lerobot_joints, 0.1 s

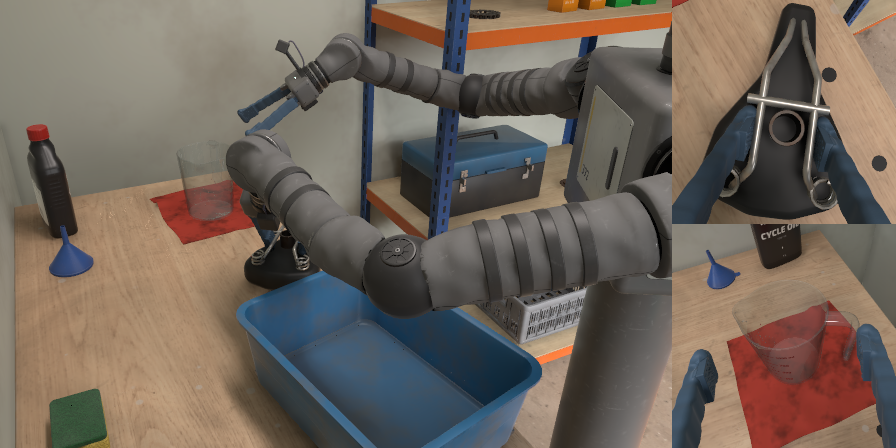R joints 52 56 -37 95 -133 63 -10, 722 -357 196, 79 28 -54, 34 -94 0, 124. L joints 73 10 -70 67 -118 91 -72, 602 -97 62, -6 -50 -86, -99 12 0, 46. Camera 419 888 642, 8 -88 -48, -100 -9 0
{"right_j1.pos": 52.1, "right_j2.pos": 56.2, "right_j3.pos": -36.5, "right_j4.pos": 94.9, "right_j5.pos": -132.7, "right_j6.pos": 63.2, "right_j7.pos": -10.4, "right_grip.pos": 100, "left_j1.pos": 73.4, "left_j2.pos": 9.6, "left_j3.pos": -70.5, "left_j4.pos": 66.8, "left_j5.pos": -117.8, "left_j6.pos": 91.3, "left_j7.pos": -72.0, "left_grip.pos": 37}

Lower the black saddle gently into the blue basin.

{"right_j1.pos": 52.1, "right_j2.pos": 56.2, "right_j3.pos": -36.5, "right_j4.pos": 95.0, "right_j5.pos": -132.7, "right_j6.pos": 63.2, "right_j7.pos": -10.4, "right_grip.pos": 100, "left_j1.pos": 73.9, "left_j2.pos": 9.7, "left_j3.pos": -70.4, "left_j4.pos": 67.1, "left_j5.pos": -117.6, "left_j6.pos": 91.7, "left_j7.pos": -71.9, "left_grip.pos": 29}
